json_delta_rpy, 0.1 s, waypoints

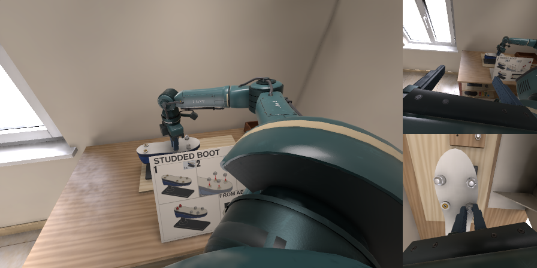R 464 -412 177, 0 1 -100, -90 44 0, 15. L 266 311 600, 64 -62 -45, -74 -66 -13, 110. Base. Head -54 38. Camera 80 -70 631, 46 -64 -62, -81 -59 0

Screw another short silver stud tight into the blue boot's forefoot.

{"right": {"position": {"x": -0.2, "y": 0.4, "z": 0.6}, "rotation": {"roll": 0.0, "pitch": 0.0, "yaw": -1.0}, "grip": 0.09}, "base": {"forward": 0.0, "left": -0.1, "turn_left": 0.0}, "head": {"pan": 0.2, "tilt": 0.0}}
